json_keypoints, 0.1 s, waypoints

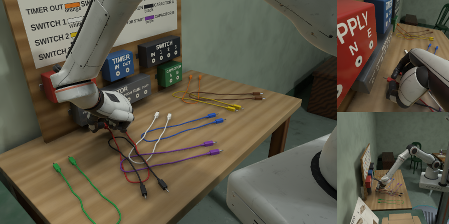R 686 276 28, 42 16 -89, 26 -97 -5, 0, tips 24 52 154, 26 80 156, 9 62 91, -14 58 81, -31 59 74. Base. Camera -104 423 497, 79 -37 -48, -44 -90 -4
{"arm": {"points": [635.6, 257.4, 135.0, 683.8, 285.8, 28.3, 688.9, 266.5, 27.3], "thumb": [24.2, 51.5, 153.8], "index": [26.0, 79.5, 155.8], "middle": [9.1, 61.6, 91.2], "ring": [-14.2, 58.4, 81.1], "little": [-30.5, 58.6, 73.7]}, "base": [0.0, 0.0, 0.000]}

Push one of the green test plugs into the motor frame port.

{"arm": {"points": [660.9, 237.1, 163.7, 678.3, 298.0, 61.2, 689.0, 281.3, 55.3], "thumb": [27.3, 70.6, 143.9], "index": [30.0, 61.5, 144.9], "middle": [9.1, 63.5, 90.1], "ring": [-14.9, 61.6, 79.3], "little": [-30.5, 59.4, 72.4]}, "base": [0.1, -0.1, 0.000]}
